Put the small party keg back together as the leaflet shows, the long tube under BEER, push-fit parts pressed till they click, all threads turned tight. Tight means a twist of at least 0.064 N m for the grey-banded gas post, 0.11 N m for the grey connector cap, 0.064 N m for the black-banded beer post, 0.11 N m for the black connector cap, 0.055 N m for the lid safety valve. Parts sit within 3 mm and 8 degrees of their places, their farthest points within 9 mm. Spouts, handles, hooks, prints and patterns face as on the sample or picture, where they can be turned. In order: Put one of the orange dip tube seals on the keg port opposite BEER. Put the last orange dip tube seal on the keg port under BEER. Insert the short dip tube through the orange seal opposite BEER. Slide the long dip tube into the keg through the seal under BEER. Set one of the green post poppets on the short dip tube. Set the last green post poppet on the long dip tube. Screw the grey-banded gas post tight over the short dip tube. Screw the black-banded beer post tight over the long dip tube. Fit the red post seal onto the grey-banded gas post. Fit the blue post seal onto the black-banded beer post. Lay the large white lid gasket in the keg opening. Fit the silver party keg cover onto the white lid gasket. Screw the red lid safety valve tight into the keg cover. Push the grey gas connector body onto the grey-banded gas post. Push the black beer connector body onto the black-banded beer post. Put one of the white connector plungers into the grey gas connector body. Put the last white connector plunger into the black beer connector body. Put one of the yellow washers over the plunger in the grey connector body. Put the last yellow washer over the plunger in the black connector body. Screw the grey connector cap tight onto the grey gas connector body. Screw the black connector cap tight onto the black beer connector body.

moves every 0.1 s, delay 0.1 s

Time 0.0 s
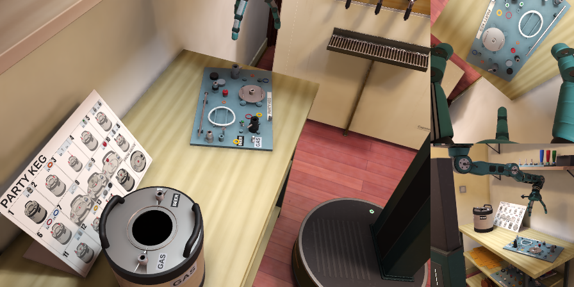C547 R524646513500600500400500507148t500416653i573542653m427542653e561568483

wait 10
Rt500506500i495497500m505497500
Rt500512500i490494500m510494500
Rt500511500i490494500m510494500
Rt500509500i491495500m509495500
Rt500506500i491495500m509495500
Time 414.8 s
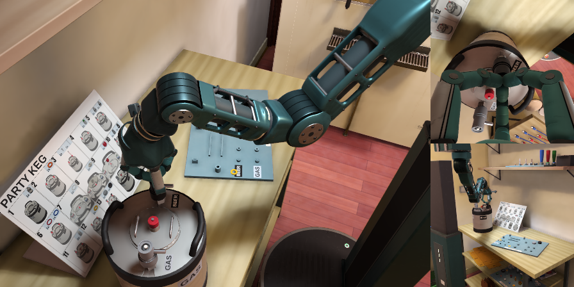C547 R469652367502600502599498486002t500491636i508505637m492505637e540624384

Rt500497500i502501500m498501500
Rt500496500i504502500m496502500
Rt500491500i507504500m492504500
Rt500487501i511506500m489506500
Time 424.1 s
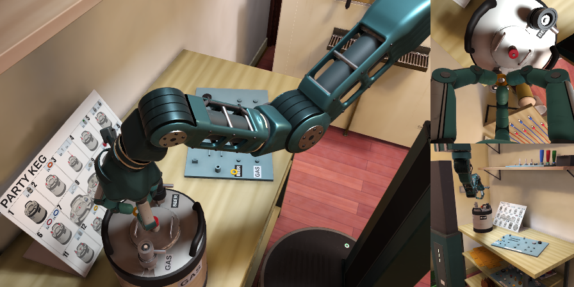C547 R467643337500600500600500506015t500483637i513508637m487508637e535613369

R504505474500495500500i496496497m504496497
R502505488i496496497m504496497
R501502496i496496497m504496497
Ri496496497m504496497
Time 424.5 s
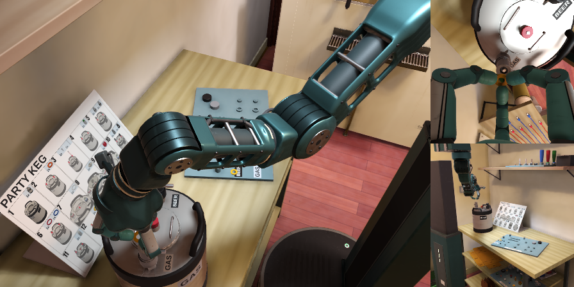C547 R468644330501600500599499510015t500483637i513508637m487508637e536612366

Ri496496497m504496497
R500501501i496496497m504496497
R502510500i496496497m504496497
R505518500499500501500i496496497m504496497
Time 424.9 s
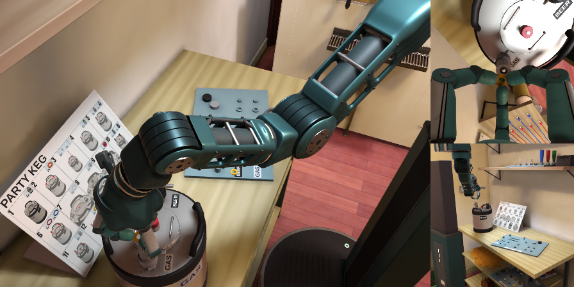C547 R468646330500600500599500510015t500483637i513508637m487508637e537612366

R505520500i496496497m504496497
R502515500i496496497m504496497
R500509500i496496497m504496497
Ri496496497m504496497
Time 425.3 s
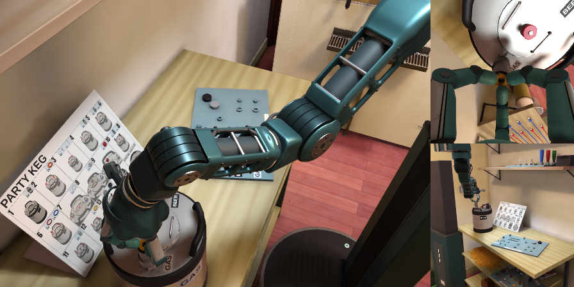C547 R470652330500600499599500510015t500483637i513508637m487508637e539616368

Ri496496497m504496497
Rt500504497i496496497m504496497
Rt500503498i497497498m503497498
Rt500501499i499499499m501499499
Rt500499500i501500500m499500500
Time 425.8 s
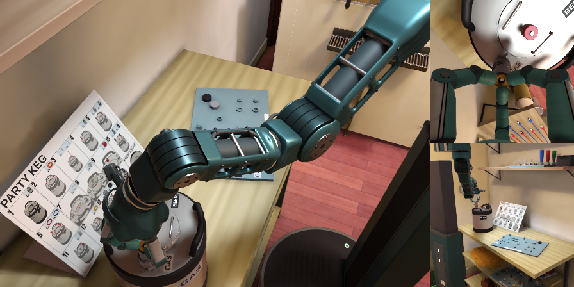C547 R470652330500600499599500510015t500483636i513508637m487508637e539616368

Rt500498500i501501500m499501500
Rt500497500i502501500m498501500
Rt500494500i506504500m494504500
Ri507504500m493504500
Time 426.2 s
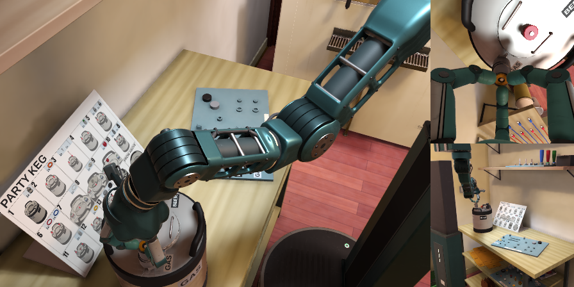C547 R470652330500600499599501510019t500480636i515508637m485508637e539616368

hold
hold
hold
hold
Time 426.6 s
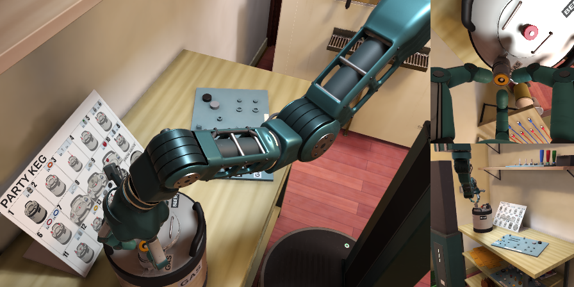C547 R470652330500600499599501510032t500476636i521512637m479512637e539616368

hold
R500498501
R500492507500501500500
R499486516500503500500
R499488531500507500500
R500494545500510499500
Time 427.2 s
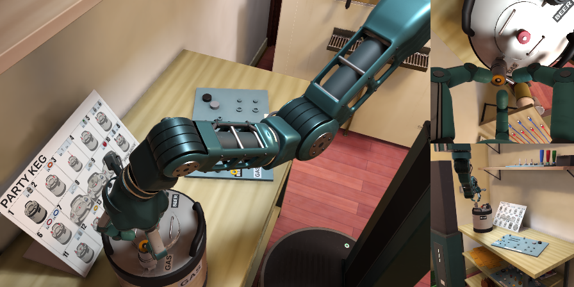C547 R469648336499600499600501505032t500476636i521512637m479512637e539617370

R503498556500512499500
R505499560500513500500
R508500561501514500500
R511502560501515499500
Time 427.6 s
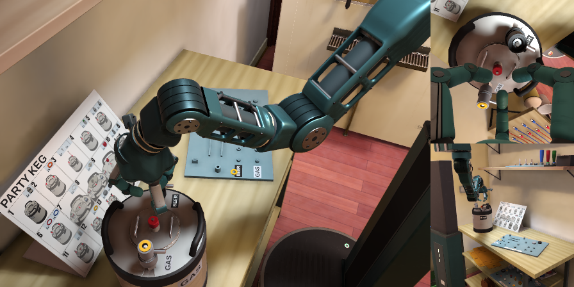C547 R471648360499600499599501487032t500476636i521512637m479512637e541624381

R514508558501515499500
R516516556500514500500
R517526551500513500500
R518535546501512499500
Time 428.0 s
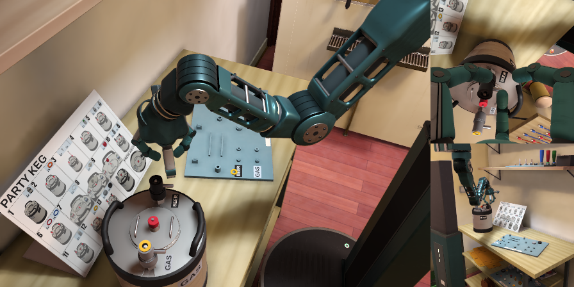C547 R476654383499600499595500468032t500476636i521512637m479512637e548631392

R519540542501511499500
R521542540501511500500
R522542538500512500500
R524542537500512500500
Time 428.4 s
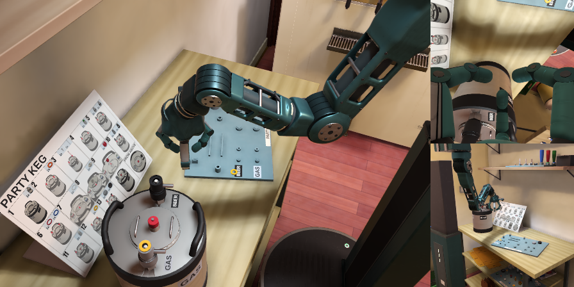C547 R485671400500600499588500453032t500476636i521512637m479512637e561638400

R526542536500512500500
R528543535501512500500
R529543533501513500500
R531542532501513500500
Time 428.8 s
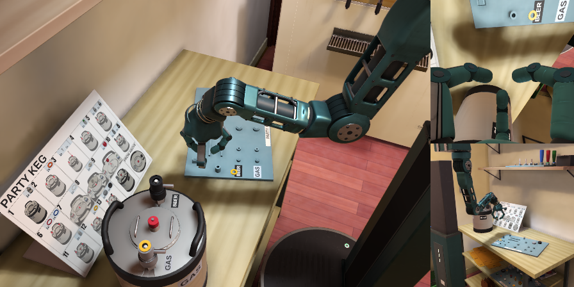C547 R495688414500600499578499438032t500476636i521512637m479512637e574642404

R533542530500513500500
R534542528500513500500
R532540524501512500500
R527537519501510500500
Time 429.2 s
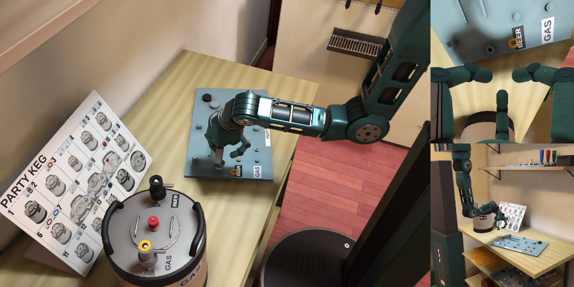C547 R509705426500600499566499425032t500476636i521512637m479512637e586644404

R517533511501506500500
R508528505500503500500
R502516501
hold
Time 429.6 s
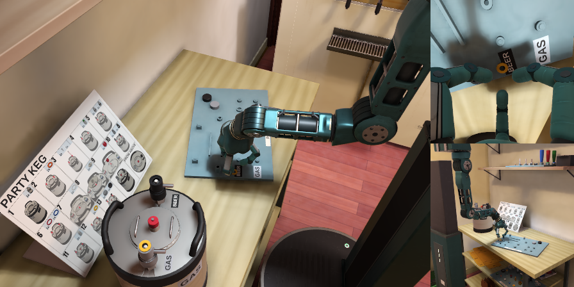C547 R514716429500600499561499421032t500476636i521512637m479512637e588644404

R500500500
hold
R500501500
R500509500501500500500
